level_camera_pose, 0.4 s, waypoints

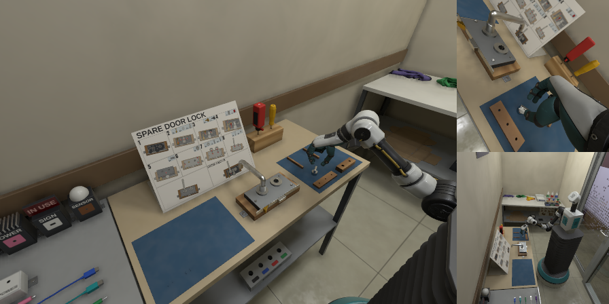R 341 577 675, -2 100 0, -89 -2 45, 22, tips 15 27 124, 24 65 126, 6 64 125, -10 40 67, -21 39 60. Base. Camera 1452, -2 61 79, 100 3 0
R585644419498600500411498545022t500500500i500500500m500500500r500500500l500500500 B500500500

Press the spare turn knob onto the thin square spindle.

R585645420500600500413500549007t501513497i499493498m500494497r500501496l501501497
